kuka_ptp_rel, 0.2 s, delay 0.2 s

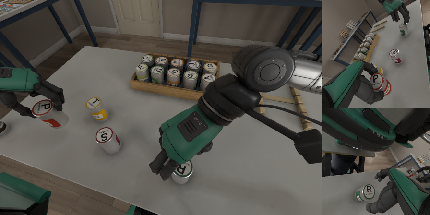R joints 93 36 -82 128 113 -69 -48, 251 24 933, 2 2 -100, -71 71 1, 74, tips 15 3 124, 24 92 125, 7 91 125, -10 40 66, -21 40 59. L joints 94 133 -79 133 125 -66 -51, 275 393 962, 1 1 -100, -69 73 0, 43, tips 15 -15 124, 24 -74 125, 6 -73 125, -10 -40 61, -21 -39 55. Torso joints 205. Base. Head 17 43. Camera 151 24 1245, 57 21 -79, 29 -96 -5

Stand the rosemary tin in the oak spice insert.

R: PTP_REL {A1 0.05, A2 0.03, A3 0.06, A4 0.04, A5 0.05, A6 -0.03, A7 0.03}
R: GRIP(73.9)
L: PTP_REL {A1 -1.60, A2 -9.66, A3 3.19, A4 -0.79, A5 -4.15, A6 1.65, A7 8.92}
L: GRIP(28.5)
L: SET_ring({ring_x 0.1, ring_y -0.4, ring_z -1.4})
L: SET_little({little_x -0.3, little_y -1.0, little_z -1.2})
